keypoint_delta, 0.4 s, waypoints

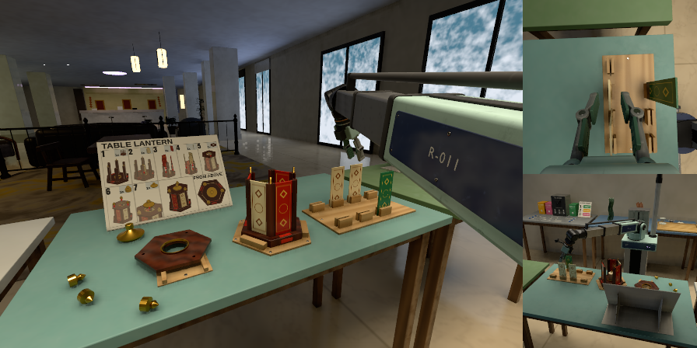R 345 171 878, 41 89 20, 44 0 -90, 36. Camera 365, 0 26 97, 100 2 0

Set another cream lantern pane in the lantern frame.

R509550506499499499499499500
